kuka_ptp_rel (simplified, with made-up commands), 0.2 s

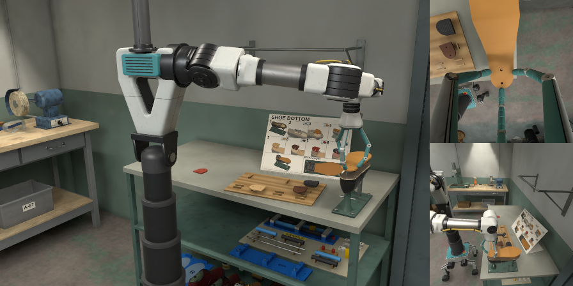R joints 40 83 -49 83 -96 80 -49, 437 -570 998, 1 -2 -100, -67 -74 1, 54, tips 0 -34 199, 29 19 199, -27 16 199. Torso joints 507. Base. Camera -1046 -797 1501, 85 45 -27, 46 -88 -3

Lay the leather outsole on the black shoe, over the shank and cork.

PTP_REL {A1 -0.32, A2 -0.37, A3 -0.21, A4 -0.25, A5 -0.21, A6 -0.55, A7 0.06}
GRIP(39.4)
